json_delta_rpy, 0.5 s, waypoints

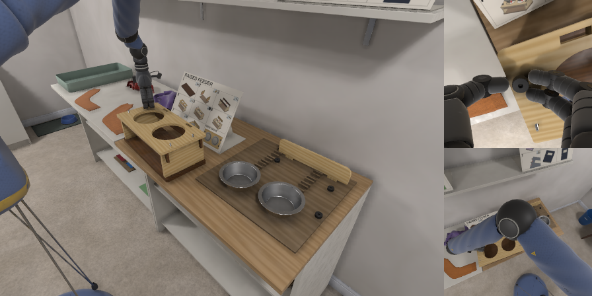R 802 179 155, 0 -1 -100, -59 -80 0, 26, tips 0 -25 159, 15 24 160, -15 23 160. Base. Camera 55 -794 685, 68 48 -56, 57 -82 0

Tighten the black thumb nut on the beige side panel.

{"arm": {"position": {"x": -4.2, "y": 0.7, "z": 1.0}, "rotation": {"roll": 0.4, "pitch": 0.1, "yaw": 59.5}, "thumb": {"thumb_x": 0.0, "thumb_y": 0.1, "thumb_z": 0.0}, "index": {"index_x": 0.0, "index_y": -0.2, "index_z": -0.1}, "middle": {"middle_x": 0.0, "middle_y": -0.1, "middle_z": 0.1}}}
